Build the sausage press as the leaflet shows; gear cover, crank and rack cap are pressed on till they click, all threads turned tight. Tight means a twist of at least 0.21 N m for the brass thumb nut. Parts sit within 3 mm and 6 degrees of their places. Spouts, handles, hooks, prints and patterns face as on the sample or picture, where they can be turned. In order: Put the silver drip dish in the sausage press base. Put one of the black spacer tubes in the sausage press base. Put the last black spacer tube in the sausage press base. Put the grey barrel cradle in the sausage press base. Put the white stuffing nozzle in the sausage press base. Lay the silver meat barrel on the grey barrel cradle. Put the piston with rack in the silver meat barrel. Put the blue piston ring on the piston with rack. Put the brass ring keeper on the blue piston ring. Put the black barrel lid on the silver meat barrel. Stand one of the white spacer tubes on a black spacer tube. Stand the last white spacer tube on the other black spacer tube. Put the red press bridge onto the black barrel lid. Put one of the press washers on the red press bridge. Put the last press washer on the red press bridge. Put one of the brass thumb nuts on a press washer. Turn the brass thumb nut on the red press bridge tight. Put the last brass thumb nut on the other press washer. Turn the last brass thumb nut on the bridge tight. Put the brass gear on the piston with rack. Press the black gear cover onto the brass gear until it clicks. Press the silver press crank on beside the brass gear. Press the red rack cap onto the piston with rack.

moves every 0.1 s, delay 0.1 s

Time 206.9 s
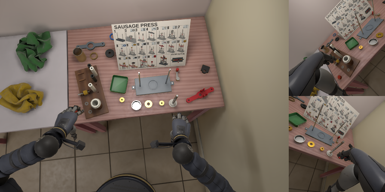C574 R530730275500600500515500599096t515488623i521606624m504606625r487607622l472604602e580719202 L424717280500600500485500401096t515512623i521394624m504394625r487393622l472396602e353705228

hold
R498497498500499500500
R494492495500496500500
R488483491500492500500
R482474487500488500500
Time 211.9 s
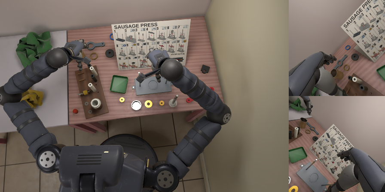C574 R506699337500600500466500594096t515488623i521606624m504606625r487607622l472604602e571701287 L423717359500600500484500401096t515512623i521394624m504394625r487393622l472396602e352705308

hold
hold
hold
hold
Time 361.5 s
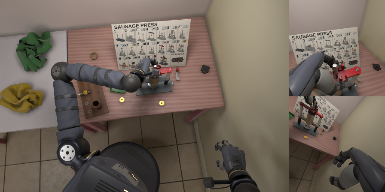C574 R567698246500600500515500599033t515523625i524571625m506571625r490541566l478539559e592696163 L510723344556583506512499401035t515480624i524430625m507431625r490457556l478458551e409700332

hold
hold
hold
Lt502481496i498510498m499508498
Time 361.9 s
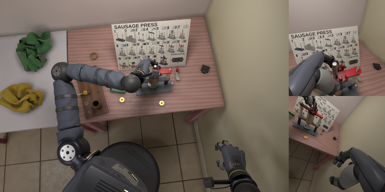C574 R567698246500600500515500599033t515523625i524571625m506571625r490541566l478539559e592696163 L510724344556583506512499401035t515480624i524430625m507431625r490457556l478458551e409700332

Lt499500500i500501500m500501500
Lt500501500i500499500m500499500
Lt500502500i500497500m500497500
Lt501502500i500496500m500496500
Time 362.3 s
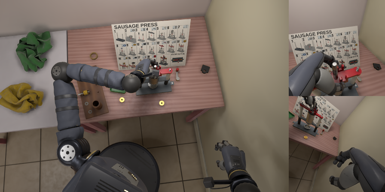C574 R567698246500600500515500599033t515523625i524571625m506571625r490541566l478539559e592696163 L510723344556583506512499401039t515483625i524429625m507429625r490457556l478458551e409700332

Lt501506500i500492500m500492500r500501502l500501501
Lt500507500i500491500m500491500r501503503l501503503
Lt500505500r500502506l501502505
Lt499501500r500501504
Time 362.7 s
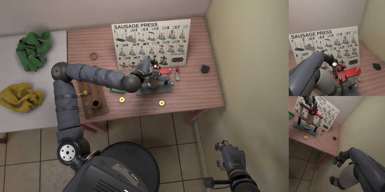C574 R567698246500600500515500599033t515523625i524571625m506571625r490541566l478539559e592696163 L510723344556583506513499401055t515489625i524419626m507419625r490460559l479461554e409700332

Lr500500503l500500502
Lr500500502l500500502
Lr500500502
Lr500500502
Lr500500502l501500502
L500496500r500500502
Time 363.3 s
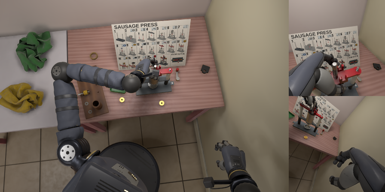C574 R567698246500600500515500599033t515523625i524571625m506571625r490541566l478539559e592696163 L510723344556583506513499401055t515489625i524418625m507419625r490460564l478461558e409700332

L500489500r500500502
L501480498501501501500l500500501
L503471496501503502500
L508468491502508506500e512480498
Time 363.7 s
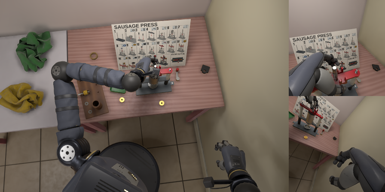C574 R567698246500600500515500599033t515523625i524571625m506571625r490541566l478539559e592696163 L511716343554584506511500401055t515489625i524418625m507419625r490460566l479461559e411697332

L515470484503514510500e520476497
L522478475503516513500
L525490469503516513500
L525504468503514511500
